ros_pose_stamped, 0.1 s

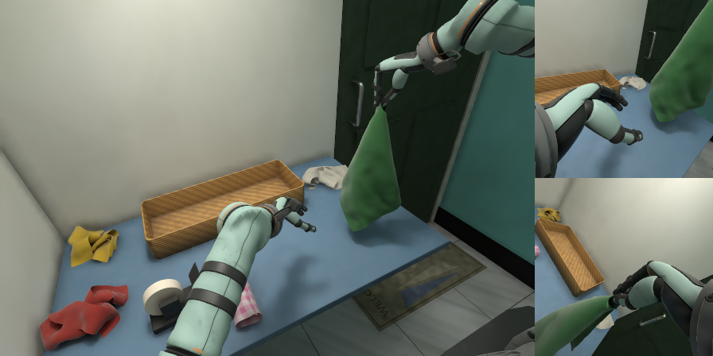R 540 -50 1152, 23 8 -97, 91 33 24, 0, tips 13 33 105, 19 41 105, 2 38 104. L 500 156 941, -16 -75 -64, -98 21 1, 49, tips 12 -9 105, 18 -70 106, 4 -71 105. Base. Camera 98 397 1370, 77 -30 -56, -42 -91 -8
right_pose: {position: {x: 0.5397, y: -0.0504, z: 1.1520}, orientation: {x: 0.568, y: 0.813, z: 0.100, w: 0.072}}
right_gripper: {position: 0.0000}
right_thumb: {thumb_x: 0.0130, thumb_y: 0.0327, thumb_z: 0.1047}
right_index: {index_x: 0.0186, index_y: 0.0411, index_z: 0.1052}
right_middle: {middle_x: 0.0023, middle_y: 0.0383, middle_z: 0.1040}
left_pose: {position: {x: 0.5000, y: 0.1558, z: 0.9407}, orientation: {x: 0.573, y: -0.703, z: 0.263, w: 0.329}}
left_gripper: {position: 0.0494}
left_thumb: {thumb_x: 0.0124, thumb_y: -0.0085, thumb_z: 0.1046}
left_index: {index_x: 0.0178, index_y: -0.0705, index_z: 0.1055}
left_middle: {middle_x: 0.0036, middle_y: -0.0707, middle_z: 0.1051}
base: {forward: 0.0000, left: 0.0000, turn_left: 0.000}

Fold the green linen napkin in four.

right_thumb: {thumb_x: 0.0149, thumb_y: 0.0549, thumb_z: 0.0946}
right_index: {index_x: 0.0156, index_y: 0.0267, index_z: 0.0981}
right_middle: {middle_x: 0.0038, middle_y: 0.0333, middle_z: 0.1011}
left_gripper: {position: 0.0498}
left_thumb: {thumb_x: 0.0125, thumb_y: -0.0083, thumb_z: 0.1046}
left_index: {index_x: 0.0178, index_y: -0.0707, index_z: 0.1055}
left_middle: {middle_x: 0.0036, middle_y: -0.0708, middle_z: 0.1051}
